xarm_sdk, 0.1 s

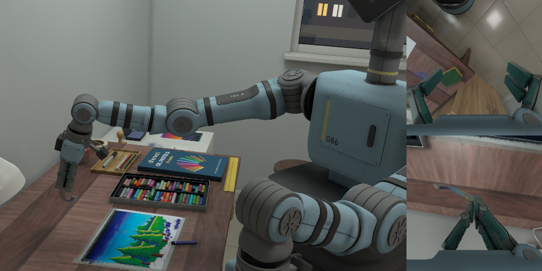R 516 -553 118, 15 -26 -95, 62 78 -12, 1. L 553 212 180, 0 0 -100, 0 100 0, 120. Camera 905 528 653, -58 -75 -32, -80 60 7
right.set_servo_cartesian([516.2, -552.8, 117.8, -173.1, 16.2, 143.3])
right.set_gripper_position(8)
left.set_servo_cartesian([553.4, 211.8, 179.7, 179.9, -0.1, 180.0])
left.set_gripper_position(850)

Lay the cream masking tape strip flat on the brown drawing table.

right.set_servo_cartesian([521.8, -545.9, 108.5, -173.3, 16.9, 142.2])
right.set_gripper_position(0)
left.set_servo_cartesian([553.5, 211.9, 179.6, 180.0, -0.1, 180.0])
